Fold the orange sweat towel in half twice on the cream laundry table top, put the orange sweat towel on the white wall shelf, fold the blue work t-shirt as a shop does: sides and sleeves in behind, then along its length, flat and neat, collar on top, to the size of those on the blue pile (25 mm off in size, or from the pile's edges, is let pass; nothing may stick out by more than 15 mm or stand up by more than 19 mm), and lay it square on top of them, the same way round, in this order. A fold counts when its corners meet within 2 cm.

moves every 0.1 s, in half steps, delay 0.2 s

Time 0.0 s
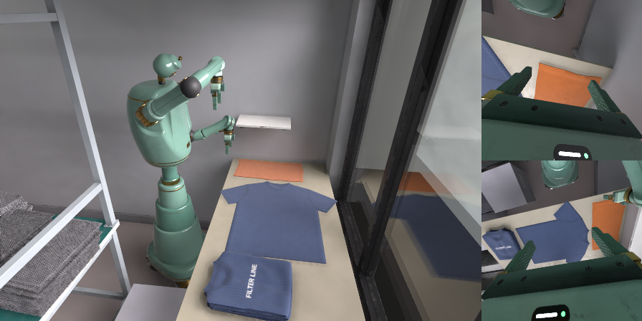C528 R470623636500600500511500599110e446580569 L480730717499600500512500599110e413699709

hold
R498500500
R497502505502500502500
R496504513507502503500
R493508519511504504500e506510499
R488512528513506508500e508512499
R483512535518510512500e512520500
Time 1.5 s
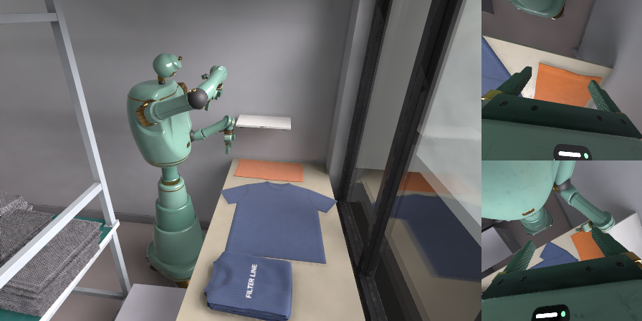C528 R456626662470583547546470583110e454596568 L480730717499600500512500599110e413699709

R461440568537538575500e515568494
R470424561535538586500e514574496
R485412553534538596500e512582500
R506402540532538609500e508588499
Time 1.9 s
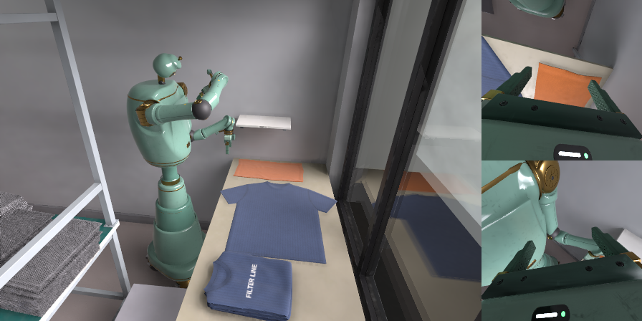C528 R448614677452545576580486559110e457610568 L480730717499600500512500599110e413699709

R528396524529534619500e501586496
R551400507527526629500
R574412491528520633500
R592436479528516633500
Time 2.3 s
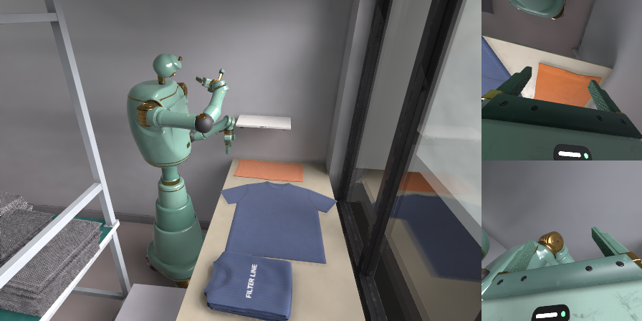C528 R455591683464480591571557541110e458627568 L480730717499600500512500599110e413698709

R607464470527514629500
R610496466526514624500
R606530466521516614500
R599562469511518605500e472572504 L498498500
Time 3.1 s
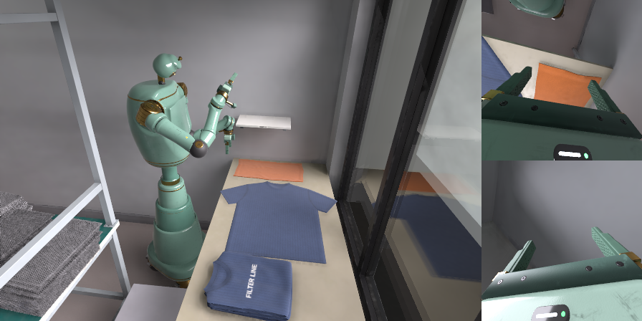C528 R495603672548468582457573554110e449659569 L480730717499600500512500599110e413699709

R540656466480520584500e474538500
R524656458479522580500e476532499
R507656452479522576500e475530498
R493648449478522572500e477526497
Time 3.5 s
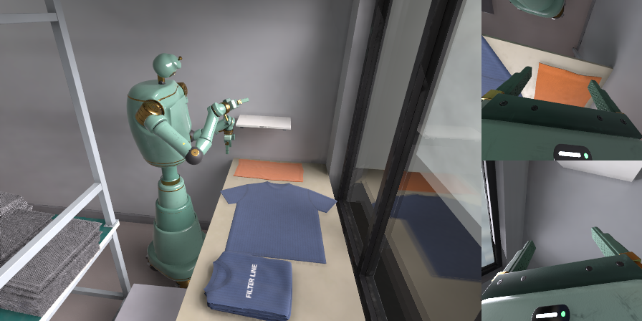C528 R503636664566515574428543555110e442667568 L480730717499600500512500599110e413699709

R478638445475520566500e478524499
R465628442475518562500e480522499
R459614441474518556500e480520499
R455602442473516548500e480518501
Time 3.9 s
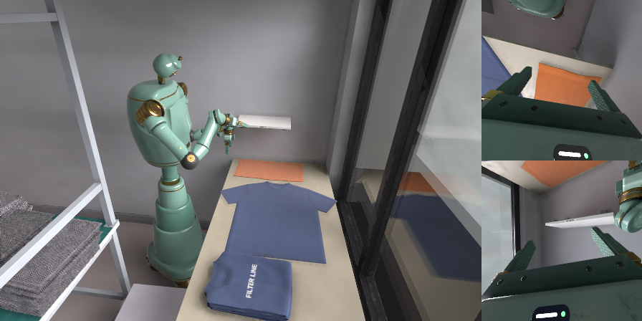C528 R499666652557557559423514562110e437674567 L480730717499600500512500599110e413699709

R453588442474512544500e482516499
R451576444475510538500e484514498
R454564446475510534500e484514500
R458552449476508528500e486512502
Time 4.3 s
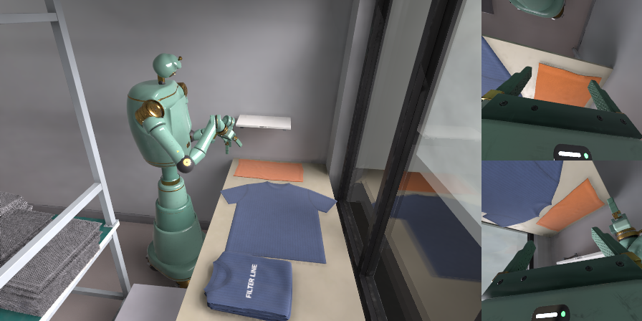C528 R489686640539583541427501568110e431678567 L480730717499600500512500599110e413699709

R463544455479506523500e486510500
R468538460481504521500e488508500
R472532464482502517500e490506499
R477524469486502512500e492506499
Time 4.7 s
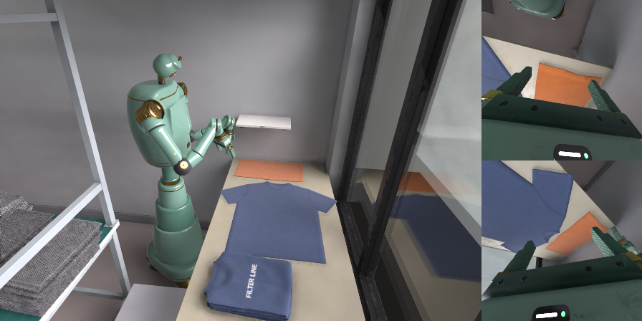C528 R480696630524594526430498572110e428681567 L480730717499600500512500599110e413699709

R482518474487502510500e492506499
R487514480489502508500e494504501
R489510483493500505500e496502499
R492508489495500505500e498502498
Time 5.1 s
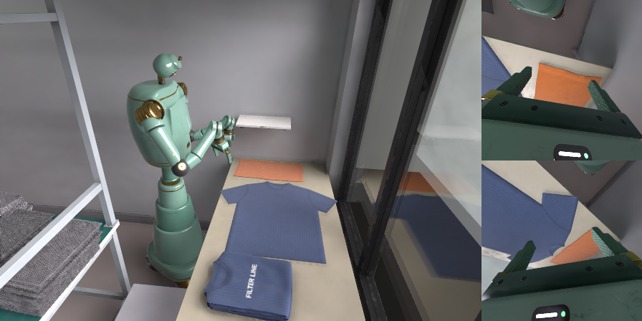C528 R476701624517597516431500573110e425682567 L480730717499600500512500599110e413699709

R495504495
hold
hold
L495498497500496498500
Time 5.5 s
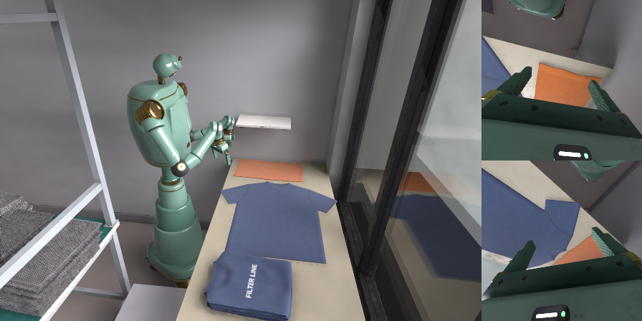C528 R475702622515598514431500573110e425682567 L480730717499600500512500599110e413699709

R498500500500498500493e503494492 L491496491500490498493e488502502
R498502502500496500500e504490489 L486494486500486498500e482502505
R500502502500496500500e505492491 L484492484499484496500e479504509
R500500502e503496495 L488494490499488496500e485504535
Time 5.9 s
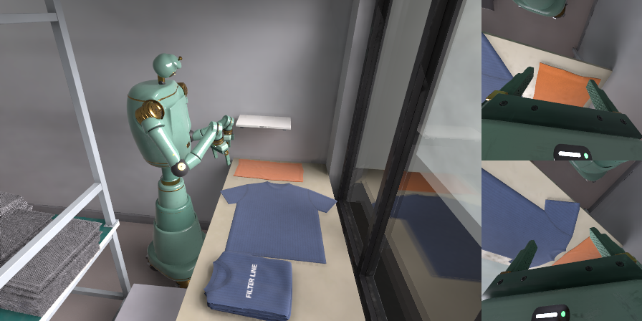C528 R475702623515598514430500572103e426681565 L478729715501600500505500600103e410699709

R498498502500498500500e502498498 Le497502563
Re500500498 Le506498580
R500500500 Le511492587
Le514484595
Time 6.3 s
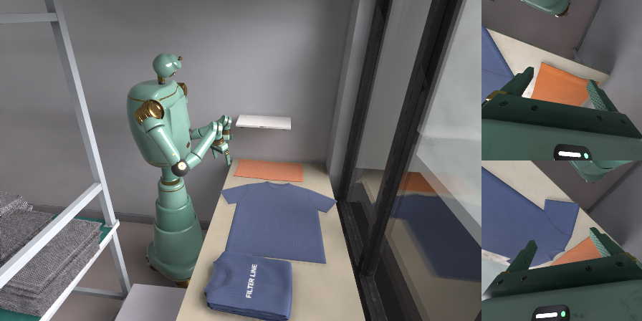C528 R475702623515598514429500571103e426681565 L477729714503600501500499600103e409699721

L498500500e520476598
L498500500498500502500e526470595
Le529462591
Le533456586
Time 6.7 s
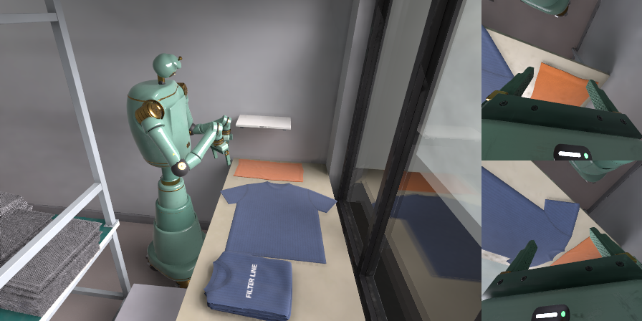C528 R475702623515598515429500571103e426681565 L477729714502600501500499600103e412695741

Le534450580
L500498502e537448571
R500500500500500500493 L498496500500496500493e533450558
R500500502500496500500 L490492489499486496500e522466537
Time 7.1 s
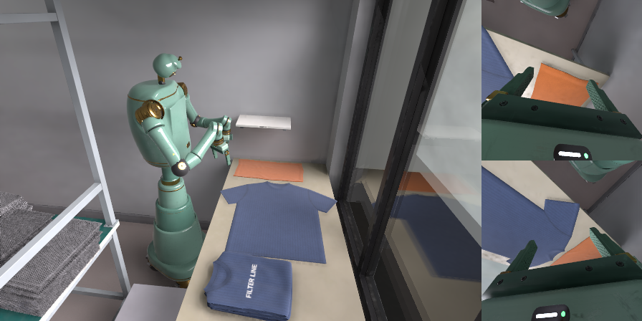C528 R475703623515598514429500571103e426681565 L477729714502600501500499600103e420685758

R499502504500494500486 L485484480499476494488
R499502504500494500500 L485482478499472494500
R498502502500492500491 L491480477499472494491
R500502502500492500500 L495480479501472494500
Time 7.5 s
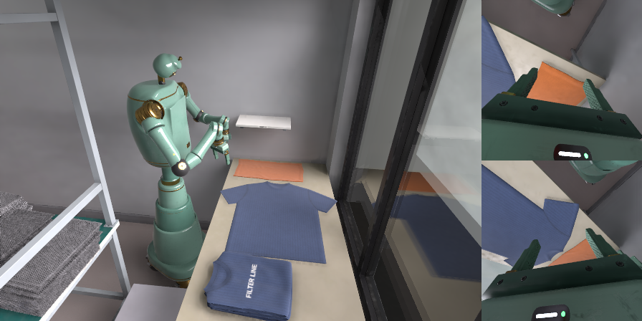C528 R475703623514598515427500568089e426681565 L474726710505600501485500599089e422681762

R500502502500492500490 L499476480503472493490
R498502502500492500500 L501474480503472493500
R499502504500490500490 L503472481503474493490
R501502504500490500500 L503470481503474493500
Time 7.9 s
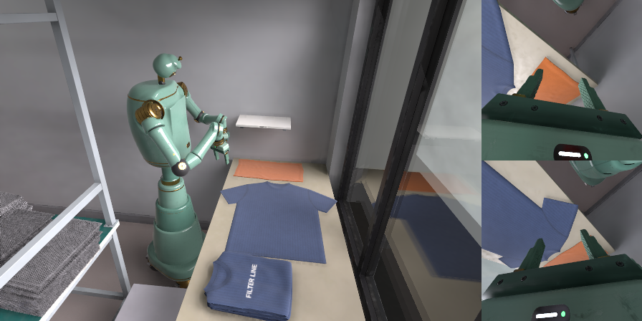C528 R475704624513598516423500563070e426681566 L474721706510599505464499593070e426681760

R500502502500490500490 L506468483503472493490
R498502502502492498500 L508466483503472493500
R498500502502492498493 L510464484503472493493e557464500
R498500502500492500500 L512464486503474495500e563452505
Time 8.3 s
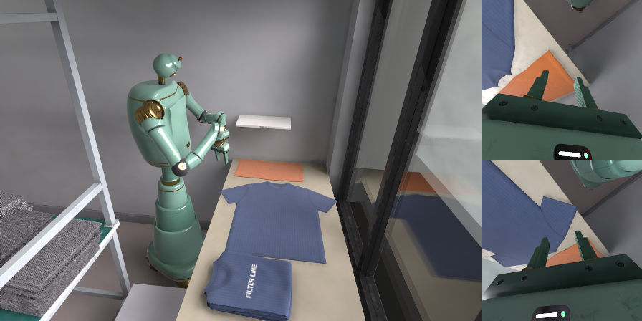C528 R475704625512598517418500558050e426682567 L475714702514599509446500584051e433679758

R500502502500492500497 L513470490504478497496e557452504
R500502502500494500500 L511478492502484498500e543460502
L505484495500490498500e527472502
L502490498e512486502
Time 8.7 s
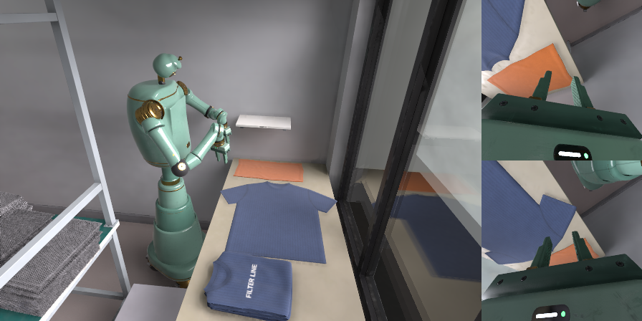C528 R475705625511598518415500553040e425682567 L478708699515598514432500573040e445669758

hold
hold
hold
R498502500e507494491 L498504498e507494503
R498512500e516486471 L498512500e518484510
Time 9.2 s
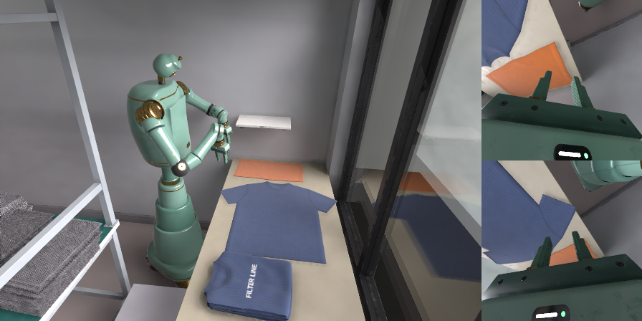C528 R475705625511598518415500553040e425682567 L478707699515598514432500573040e447668758

R500522500e523488462 L500522500e524486513
R502532498e523498464 L500534500e524498511
R500542498e522508469 L500542500e520510509
R500552500e518514473 L500550500e517520508
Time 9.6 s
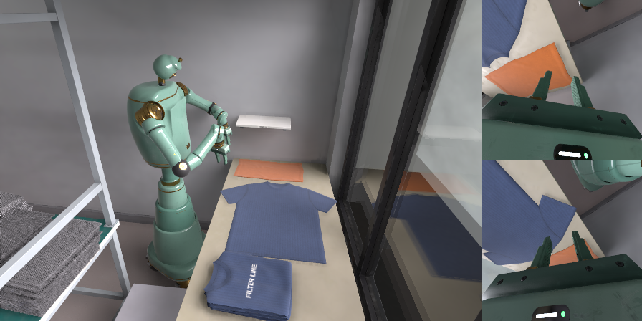C528 R475709625511598518415500553040e429681561 L478712699515598514432500573040e451666761

R500552500500500502500e515520478 L500552500e515526504
R500548500e514524484 L500548500e513528504
R498544500e512526486 L500544500e512528502
R498540500e512526486 L498542500e512530502
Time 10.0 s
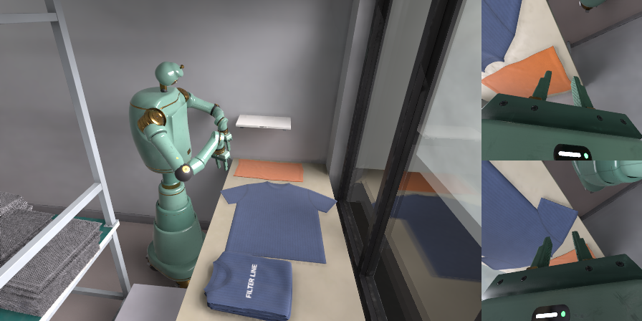C528 R475719625511598517415500553040e433685556 L478722699515598514432500573040e454671762

R500542500e512528488 L498542500e512532502
R500542500e512530488 L500542500e512532502
R500542500e512530488 L500542500e512534502
R498542500e513530490 L500542500e512534500
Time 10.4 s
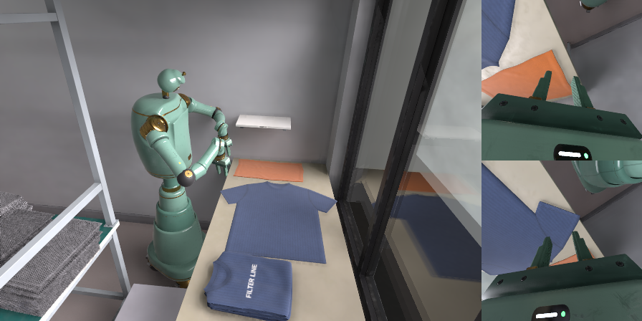C528 R475729625511598517415500553040e436691553 L478732699515598514432500573040e457678762

R500542500e513530490 L498540500e512532500
R498540500e513530490 L498540500e516526502
R500538500e513530490 L500540500e524512501
R500540500e513530490 L500540500e534494497
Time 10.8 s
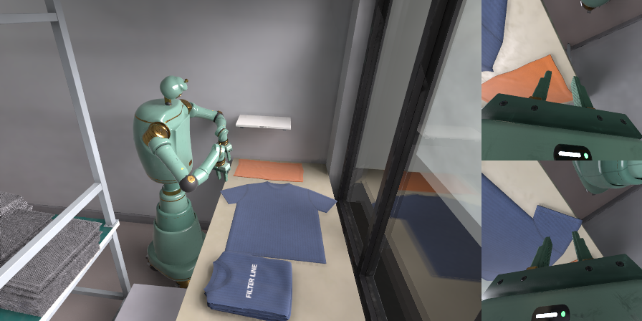C528 R475739625511598518415500553040e438698551 L478741699515598514432500573040e459685763

R500542500e515528490 L499540496e547464491
R498540500e515528492 L497540494498500502500e561430475
R500498502e498502500 L498500502500500500500
hold
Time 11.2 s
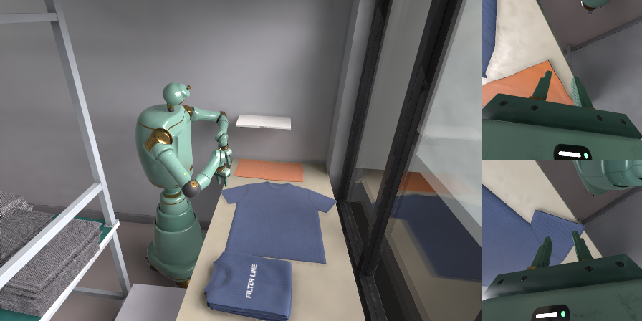C528 R475745625511598518415500553040e441701549 L478748698515598514432500573040e465683762

hold
hold
hold
hold
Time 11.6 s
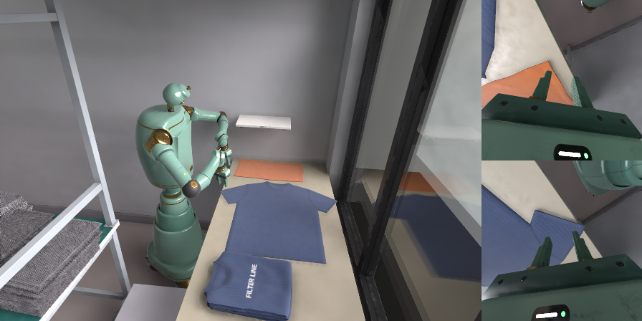C528 R475746625511598518415500553040e441702550 L478748698515598514432500573040e465684762

B503495500
B509487500
R501502496 B515478500
B519471500
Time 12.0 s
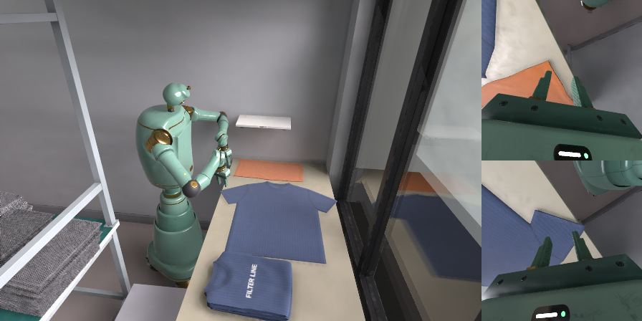C528 R476745624511598517415500553040e442703547 L478748697516598514432500573040e466684760

B522468500
B522468500
B520471500
B515477500
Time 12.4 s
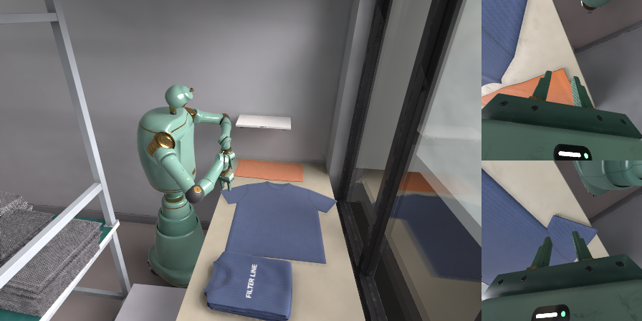C528 R483746610511598518415500553040e449703533 L486748683515598514432500573040e473684746

B509486500
hold
hold
L498500502
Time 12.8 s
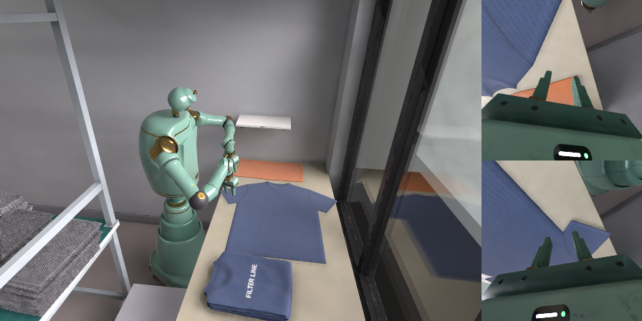C528 R488746601510598518415499553040e453703526 L490748674515598514432500573040e477684739

hold
hold
hold
hold
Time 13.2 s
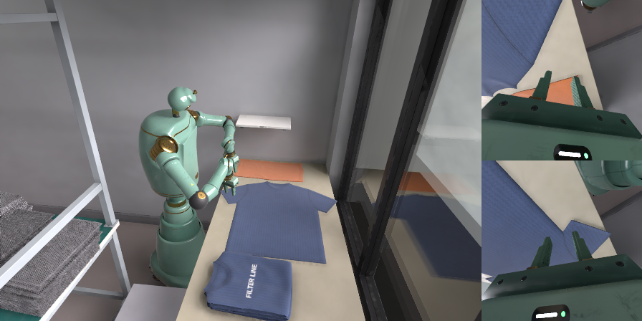C528 R487746601510598518415500553040e453703526 L490748674515598514432500573040e477684738

hold
Le490522501
Le482536503
Le482534503
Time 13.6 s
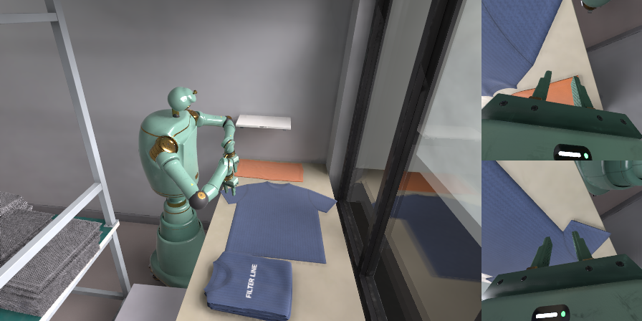C528 R487746601511598518415500553040e453703526 L490748675515598514432500573040e476685739

hold
hold
hold
R499500490500504498500
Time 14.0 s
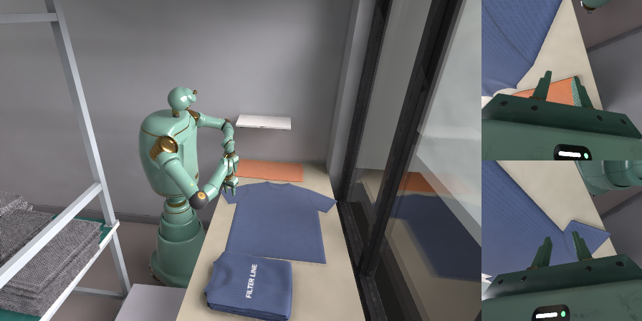C528 R487746601511598518415500553040e453703526 L490748675515598514432500573040e474690739

R499500480502508498500
R499502468503514495500
R498502456503518493500
R498504446505522491500
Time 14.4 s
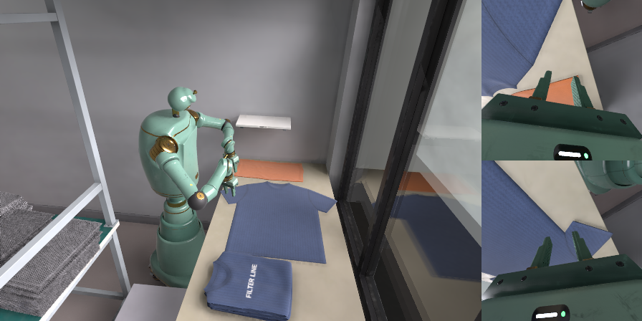C528 R487746597513597518418501558040e449702522 L490748675515598514432500573040e474690739

R499504439504526489500
R497504436504526489500
R497504436505526491500
R499504436505526491500
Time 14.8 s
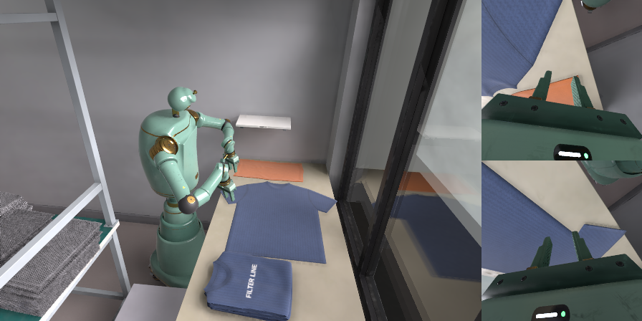C528 R487747586522596518429504570040e438700512 L490748675515598514432500573040e474690739

R499504436504526489500
R499504436504526489500
R499504436505528491500
R499504436507528491500
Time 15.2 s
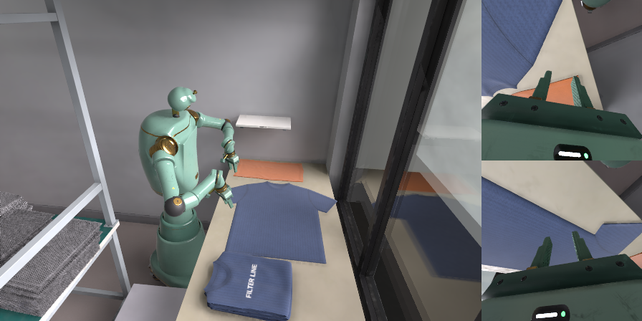C528 R487748570534593516446505584040e425695504 L490748675515598514432500573040e474690739

R497504436506526489500
R497504436504526489500
R499504436505526491500
R498504434505526491500
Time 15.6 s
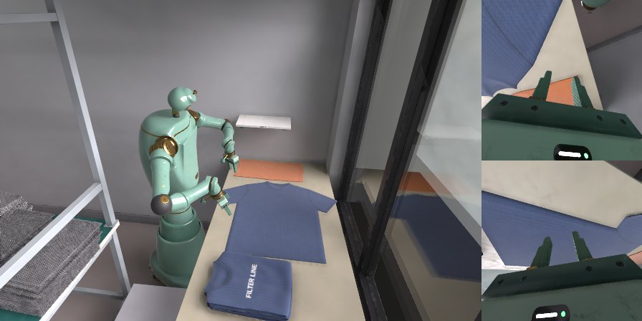C528 R486749556543589512465505594040e414687498 L490748675515598514432500573040e474690739

R498502434504526489500
R496504434504526489500
R497504436505526491500
R498502442505524491500
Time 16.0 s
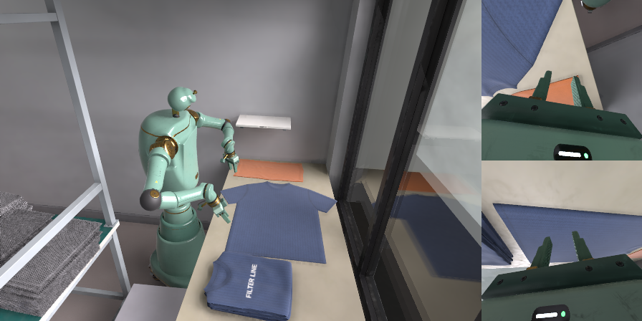C528 R486750544551586507482503598040e406678495 L490748675515598514432500573040e474690739

R497502450503520492500
R497502462503516493500
R498500472501512496500
R500500484
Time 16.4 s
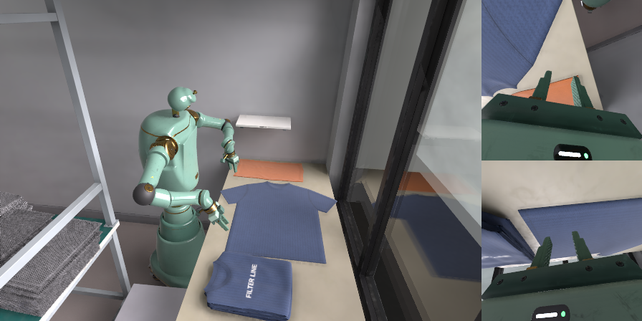C528 R486751532556583500498501600040e402671494 L490748675515598514432500573040e474690739

hold
hold
hold
L500500498
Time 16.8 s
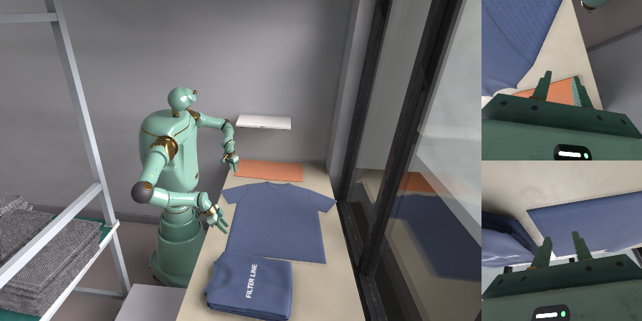C528 R486751529557582498502500600040e402670494 L490748675515598514432500573040e474690739

L506504489500504498500
L516510473501512494500e508522475
L525518452503520492500e514536456
L532522431502526488500e517546437
L536526412504530483500e517554421
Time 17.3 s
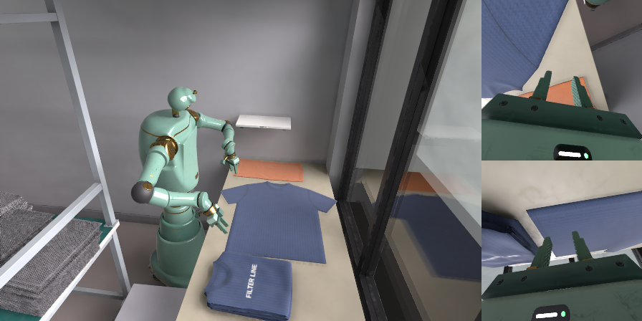C528 R486751529557582498502500600040e402670494 L493751669520597514438502579040e476694733

L533526394505534481500e512560405
L525522379505536479500e503564393
L515516368505536479500e491564384
L505510366507536479500e480560380
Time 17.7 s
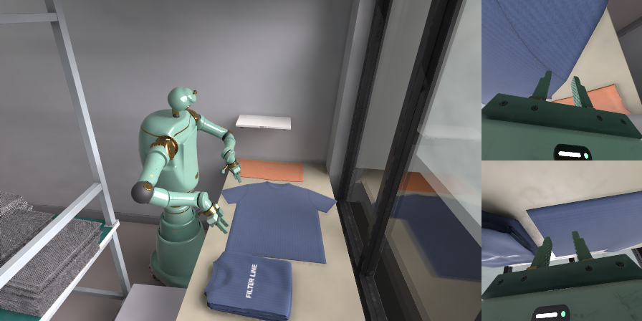C528 R486751529557582498502500600040e402670494 L500756647535593511459505591040e479706713

L493500370507532479500e471552381
L484492377505528481500e464542390
L480486392506524483500e459532401
L479482410506520485500e462522417
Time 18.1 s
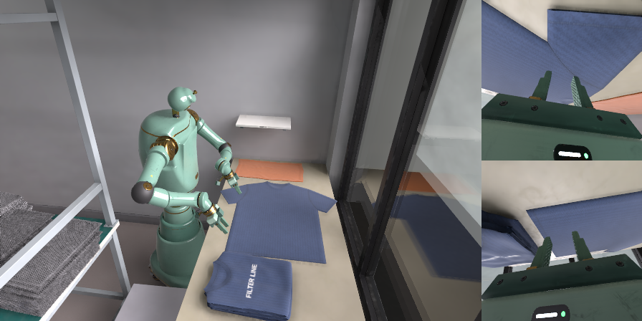C528 R486751529557582498502500600040e402670494 L499757619549587506482503598040e473717688

L480482432504514487500e468512434
L483486454503510492500e478506457
L490492475501506496500e487504478
Le495502493
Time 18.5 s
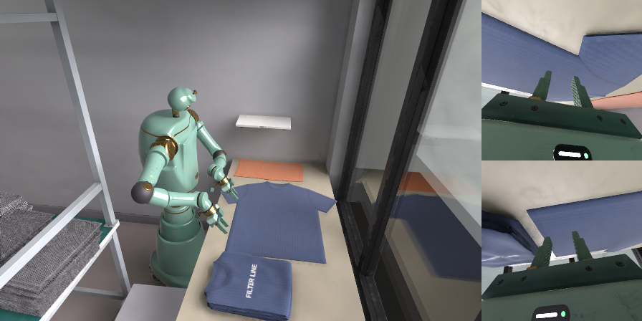C528 R486751529557582498502500600040e402670494 L495754604557582504493500600040e466721673

L500498500
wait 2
B500500501
B502500505
B504501513
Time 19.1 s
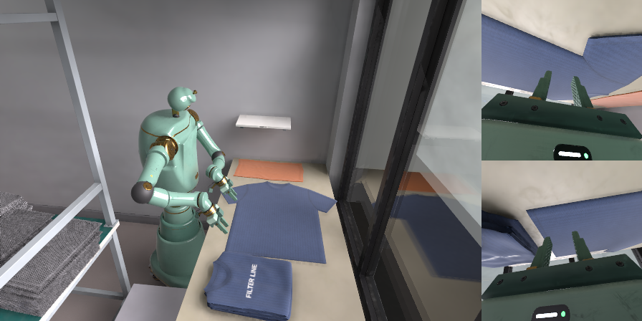C528 R486751529557582498502500600040e402670494 L495753603557582504494500600040e465721672

B506502522
B508502530
B510503537
B512504545
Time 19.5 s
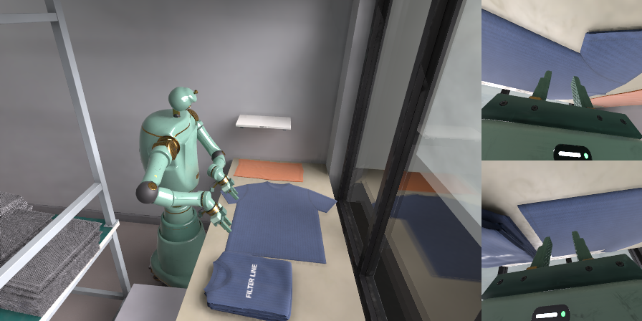C528 R493751534557582501497500600040e413670495 L499753608557582506489500599040e465721677

B514504552
B516505559
B518506565
B519506570
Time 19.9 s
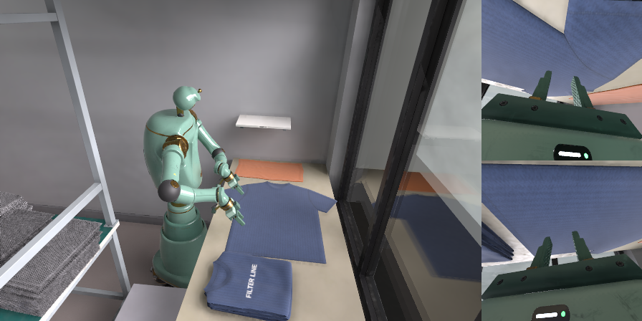C528 R514751552556582511481500598040e441670500 L508753626555582516472500596040e464721688

B520506574
B521507577
B521508580
B522508582
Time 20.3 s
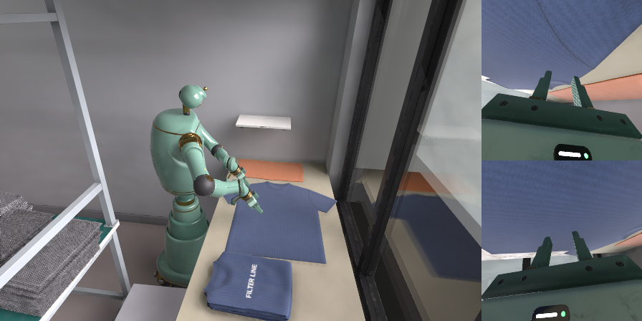C528 R538751582553582523460500591040e478670515 L516753653550582527452500588040e459721703

B522508582
B522507582
B522507582
B522508581
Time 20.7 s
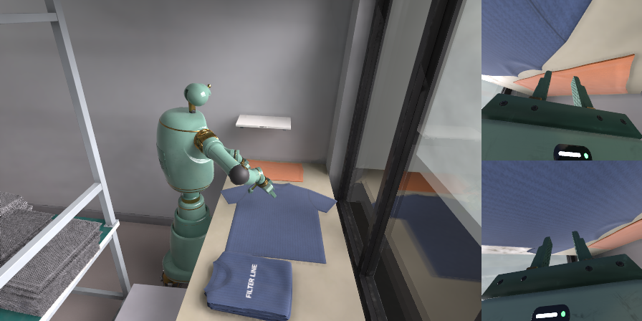C528 R554751616546582534441500581040e514670541 L517753680543582538434500575040e449721719

B521507578
B520507574
B519506570
B517506565
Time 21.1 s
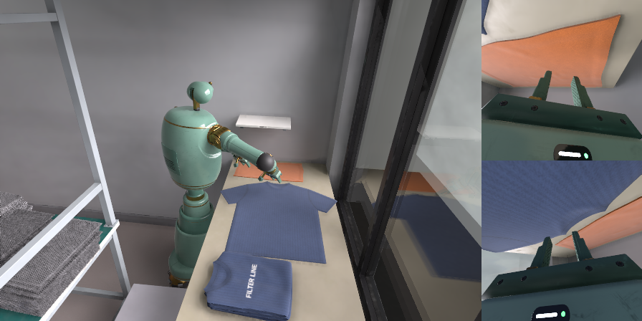C528 R563751657537582544423500564040e542670574 L512753710533582547418500557040e437721731

B516505560
B515504553
B513504546
B510504539
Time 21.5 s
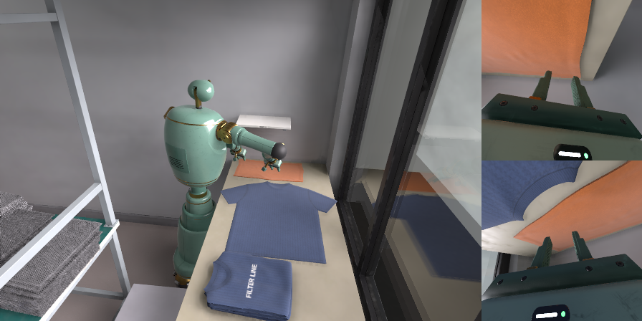C528 R563751690528582550412500548040e557670603 L502753732523582552409500541040e426721739

B508503531
B506502523
B504501515
hold
